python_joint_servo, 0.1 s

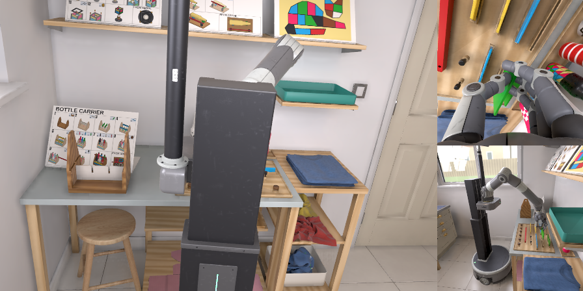R joints 38 58 39 96 -63 40 -13, 682 -89 132, 19 4 -98, 85 49 19, 0, tips 0 -9 174, 30 -7 171, 0 14 179, -30 5 176. Torso joints 845. Base. Camera -971 51 814, 92 -2 -38, 1 -100 9
arm.servo_j([0.670, 1.009, 0.683, 1.667, -1.102, 0.691, -0.220])
arm.gripper.move(0.000)
arm.move_thumb(0.000, -0.009, 0.174)
arm.move_index(0.030, -0.007, 0.171)
arm.move_middle(0.000, 0.014, 0.179)
arm.move_ring(-0.030, 0.005, 0.176)
torso.move(0.845)
base.move(0.000, 0.000, 0.000)

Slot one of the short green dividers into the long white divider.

arm.servo_j([0.635, 0.962, 0.720, 1.727, -1.101, 0.714, -0.250])
arm.move_thumb(0.000, 0.013, 0.160)
arm.move_middle(0.000, -0.009, 0.169)
arm.move_ring(-0.030, -0.006, 0.171)
